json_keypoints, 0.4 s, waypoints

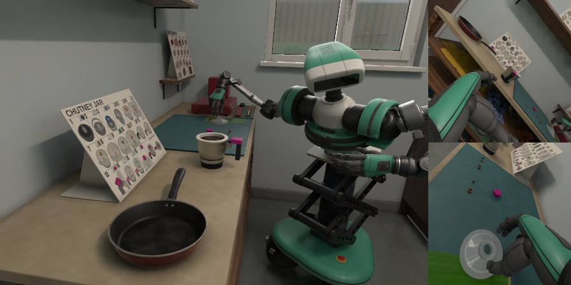R 292 -610 869, 0 1 -100, 89 45 1, 60, tips 15 9 124, 23 85 126, 6 84 125, -10 40 66, -22 39 60. L 378 228 904, -5 -100 -4, -100 5 2, 96, tips 15 22 118, 21 -115 119, 4 -116 120, -13 -116 117, -28 -112 96. Base. Camera 1300 718 1244, -56 -76 -32, -81 59 3
{"right": {"points": [291.8, -611.5, 988.8, 256.5, -628.2, 868.5, 328.1, -592.2, 869.2], "thumb": [14.9, 9.3, 124.3], "index": [23.3, 84.7, 125.5], "middle": [6.0, 84.4, 125.3], "ring": [-10.1, 40.2, 65.8], "little": [-21.7, 38.6, 60.1]}, "left": {"points": [384.6, 347.3, 909.5, 320.3, 230.6, 905.2, 436.1, 224.5, 903.1], "thumb": [15.5, 21.7, 117.9], "index": [20.6, -114.9, 119.0], "middle": [3.6, -115.5, 119.9], "ring": [-12.6, -115.5, 116.7], "little": [-28.3, -112.5, 96.5]}, "base": [0.0, 0.0, 0.000]}

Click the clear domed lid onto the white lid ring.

{"right": {"points": [290.5, -612.1, 986.3, 254.9, -629.3, 866.1, 326.8, -593.1, 866.6], "thumb": [15.0, 8.9, 124.3], "index": [23.3, 84.5, 125.5], "middle": [6.8, 84.0, 125.3], "ring": [-10.2, 41.0, 66.1], "little": [-21.4, 38.7, 60.2]}, "left": {"points": [384.6, 347.6, 909.2, 320.4, 230.9, 904.9, 436.2, 224.8, 902.8], "thumb": [15.4, 21.8, 117.8], "index": [21.4, -114.3, 119.1], "middle": [3.6, -115.4, 119.9], "ring": [-12.6, -115.6, 116.7], "little": [-28.4, -112.8, 96.2]}}
